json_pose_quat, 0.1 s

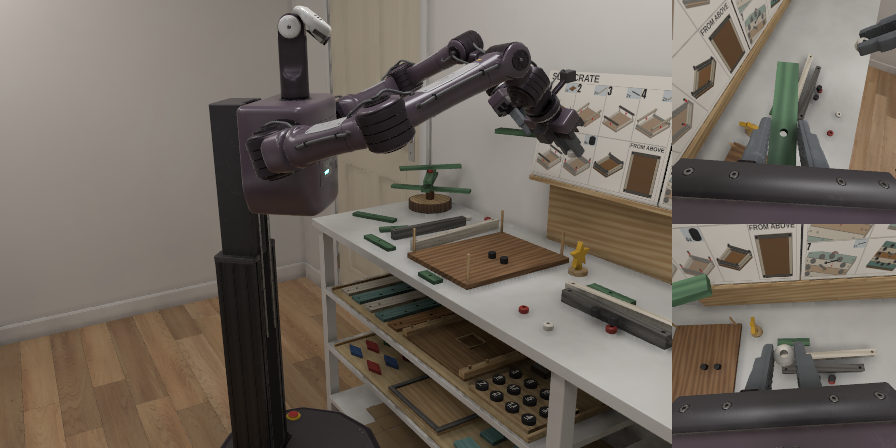R 707 -30 386, 50 50 -71, 71 -70 0, 22. L 627 165 400, 61 -36 -71, -50 -86 0, 29. Base. Camera 568 -1475 668, -26 92 -30, 96 26 -4
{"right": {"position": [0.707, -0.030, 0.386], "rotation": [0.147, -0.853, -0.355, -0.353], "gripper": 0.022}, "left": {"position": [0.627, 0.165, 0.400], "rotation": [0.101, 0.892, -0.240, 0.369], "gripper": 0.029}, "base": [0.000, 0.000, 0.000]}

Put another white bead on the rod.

{"right": {"position": [0.707, -0.031, 0.386], "rotation": [0.147, -0.853, -0.354, -0.354], "gripper": 0.000}, "left": {"rotation": [0.101, 0.892, -0.241, 0.369], "gripper": 0.000}, "base": [-0.024, 0.031, 0.112]}
